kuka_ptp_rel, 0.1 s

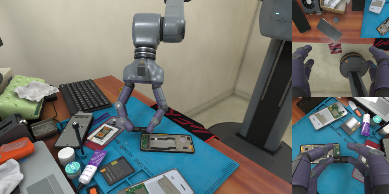R joints 89 27 -106 70 96 -44 85, 856 -64 61, 35 36 -87, 73 -68 1, 35, tips 22 -27 176, 22 27 176, -22 29 176, -22 -29 176. L joints 98 53 -88 93 95 -98 131, 691 298 246, 0 0 -100, 0 -100 0, 151, tips 22 88 176, 22 -88 176, -22 -88 176, -22 88 176. Torso joints 559. Camera 1118 261 382, -57 -66 -49, -77 64 3

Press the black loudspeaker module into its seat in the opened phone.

R: PTP_REL {A1 -3.61, A2 0.70, A3 6.10, A4 -1.15, A5 0.11, A6 -4.51, A7 -9.74}
R: GRIP(35.2)
L: PTP_REL {A1 -0.13, A2 0.09, A3 -0.05, A4 0.05, A5 -0.07, A6 0.17, A7 -0.06}
SET_torso({t1 1.6})
